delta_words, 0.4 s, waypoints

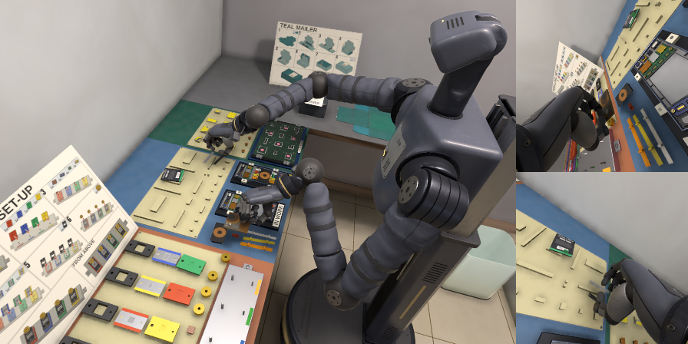R -67 738 954, -11 99 5, -90 -12 41, 4, tips 18 33 106, 18 61 108, 6 43 74, -10 40 66, -21 39 60. L 45 717 620, -23 87 -43, 97 16 -19, 0, tips 18 -40 105, 19 -52 108, 7 -45 63, -10 -43 56, -22 -42 51. Base. Camera 790, 7 65 76, 99 -10 0

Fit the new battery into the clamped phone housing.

R near 1 tipaway 0 close 1t500500500i499500500m500500499r500500499l500500499 L left 40 near 90 cw 1t501489493i503513490m500500500r500500500l501501500 B500500500
